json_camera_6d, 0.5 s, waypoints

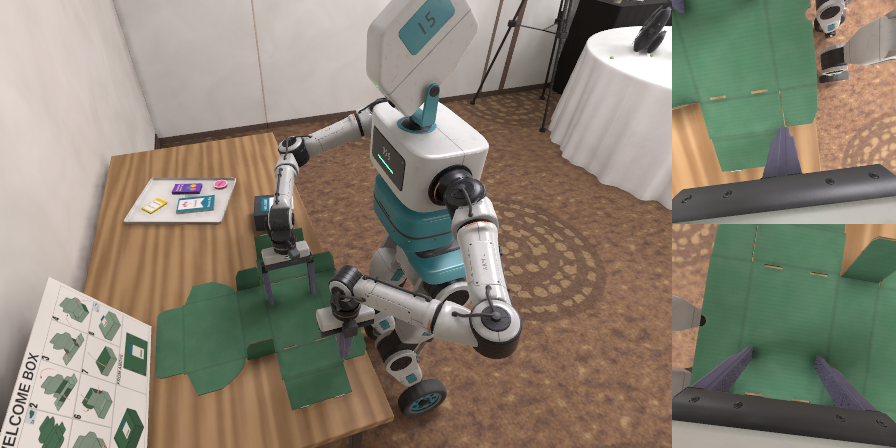R -133 212 1196, 6 87 49, -95 20 -23, 115. L 20 325 1014, -1 77 64, 95 -18 24, 0. Base. Camera 953, 0 -76 -65
{"right": {"position": [-0.133, 0.212, 1.196], "rotation": [0.296, 0.456, -0.839, -0.953, 0.198, -0.229], "gripper": 0.115}, "left": {"position": [0.020, 0.325, 1.014], "rotation": [-0.300, -0.615, 0.729, 0.954, -0.184, 0.237], "gripper": 0.000}, "base": [0.000, 0.000, 0.000]}

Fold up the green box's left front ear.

{"right": {"position": [-0.132, 0.226, 1.203], "rotation": [0.299, 0.444, -0.845, -0.952, 0.203, -0.230], "gripper": 0.115}, "left": {"position": [0.058, 0.349, 1.025], "rotation": [-0.301, -0.591, 0.749, 0.954, -0.191, 0.232], "gripper": 0.000}, "base": [0.000, 0.000, 0.000]}
